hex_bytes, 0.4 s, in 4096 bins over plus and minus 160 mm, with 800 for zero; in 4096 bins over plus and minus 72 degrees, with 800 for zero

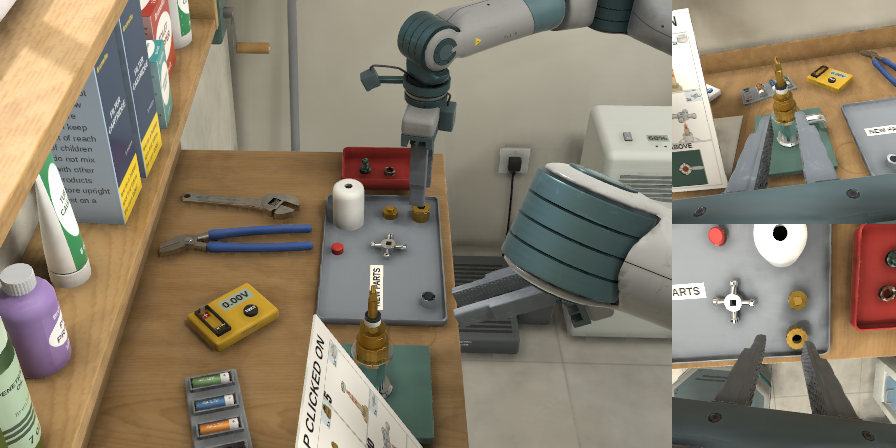R 126 859 1161, 0 100 -1, 26 1 97, 42. L 149 765 796, -91 42 4, 4 0 100, 26. Base. Camera 1775, -1 62 78, 100 1 0

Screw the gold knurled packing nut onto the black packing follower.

808851871800800800ABA8007FC801800800800CB7800800800
